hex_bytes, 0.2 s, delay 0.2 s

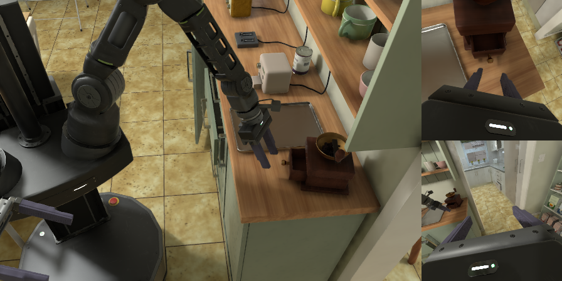R -281 620 308, 93 34 -9, -7 -6 -100, 110. L 176 846 708, 41 88 -22, -48 0 -88, 50. Camera 1692, 0 74 68, 100 0 0

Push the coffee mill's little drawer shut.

8008008008008008000008AE7A28888008008008C4
